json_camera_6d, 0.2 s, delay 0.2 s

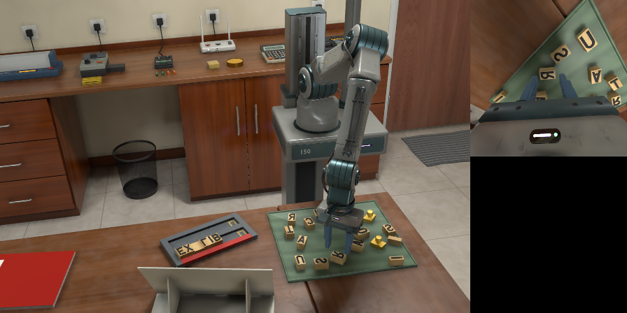R 273 237 1331, 5 87 49, -85 -22 47, 44. Base. Camera 928, -5 -87 -49
{"arm": {"position": [0.273, 0.237, 1.331], "rotation": [-0.518, 0.447, -0.730, -0.854, -0.215, 0.474], "gripper": 0.044}, "base": [0.000, 0.000, 0.000]}

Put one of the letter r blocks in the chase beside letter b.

{"arm": {"position": [0.275, 0.238, 1.331], "rotation": [-0.519, 0.446, -0.729, -0.853, -0.214, 0.476], "gripper": 0.044}, "base": [0.000, 0.000, 0.000]}
